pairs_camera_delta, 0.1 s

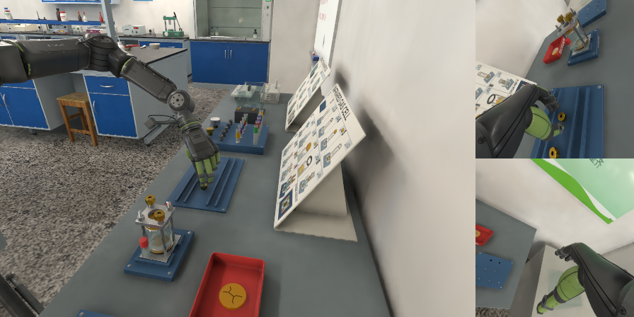R -298 15 56, -2 88 48, 90 22 -38, 96, tips 15 -12 123, 21 106 124, 4 106 125, -13 107 122, -28 104 102. L -100 56 782, 12 88 45, -48 -35 81, 26, tips 15 -26 124, 24 -67 125, 6 -68 125, -10 -41 66, -22 -40 59. Base. Camera 467, 1 -88 -48

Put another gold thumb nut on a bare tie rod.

R: position x=+0 y=+0 z=+0 | L: position x=+0 y=+0 z=-2 rotation rx=+0.0 ry=+0.1 rz=+0.0 grip=-1 thumb thumb_x=+0 thumb_y=+1 thumb_z=-1 index index_x=+0 index_y=+0 index_z=+0 middle middle_x=+0 middle_y=+0 middle_z=+0 ring ring_x=+0 ring_y=+0 ring_z=+0 little little_x=+1 little_y=+0 little_z=-1 | base forward=+0 left=+0 turn_left=+0.0
